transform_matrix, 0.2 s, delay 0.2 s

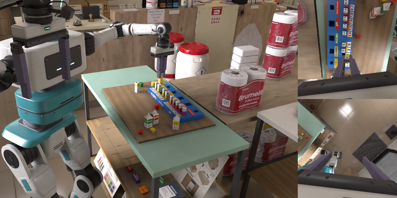R 410 -332 458, 0 0 -100, 0 -100 0, 128. L 324 535 162, 0 -2 -100, -43 -90 1, 17. Base. Camera 986 -835 788, -42 79 -45, 87 49 3
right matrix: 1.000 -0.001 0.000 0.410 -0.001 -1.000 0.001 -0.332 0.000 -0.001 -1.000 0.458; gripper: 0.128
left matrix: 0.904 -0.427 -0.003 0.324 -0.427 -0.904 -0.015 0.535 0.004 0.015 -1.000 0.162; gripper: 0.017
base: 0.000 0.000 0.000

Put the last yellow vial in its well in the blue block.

right matrix: 1.000 -0.001 0.000 0.410 -0.001 -1.000 0.000 -0.332 0.000 0.000 -1.000 0.457
left matrix: 0.792 -0.611 -0.008 0.319 -0.611 -0.792 -0.003 0.566 -0.004 0.007 -1.000 0.100; gripper: 0.009
